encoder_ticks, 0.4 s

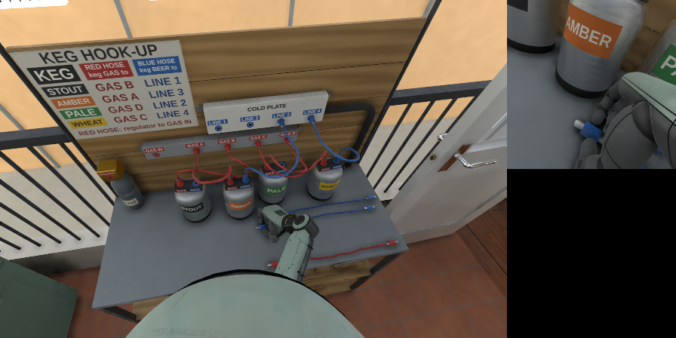R joints 30 8 72 45 -67 -56, 556 -86 -1, 0 30 -95, 95 30 9, 13, tips 23 34 128, 23 79 130, 7 52 89, -14 48 79. Torso joints 699. Base. Camera 104 -6 953, 63 -5 -78, -9 -100 0
2387,2139,2870,2560,1291,1409,13,23,34,128,23,79,130,7,52,89,-14,48,79,699,0,0,2048

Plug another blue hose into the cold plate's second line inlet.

2388,2144,2856,2563,1291,1407,6,22,36,129,24,72,131,7,52,89,-14,49,79,698,0,0,2048
